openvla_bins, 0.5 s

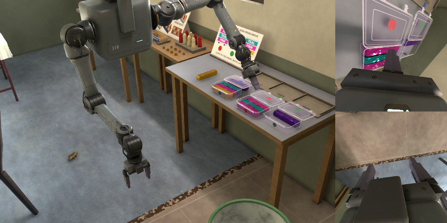R -137 319 1571, 7 84 54, -85 33 -41, 94. L 508 -136 1917, 37 93 -5, 44 -23 -87, 0. Base. Camera 1857, -6 -84 -54

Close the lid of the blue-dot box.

128 128 128 128 128 128 255 108 108 158 136 188 154 1 128 128 128
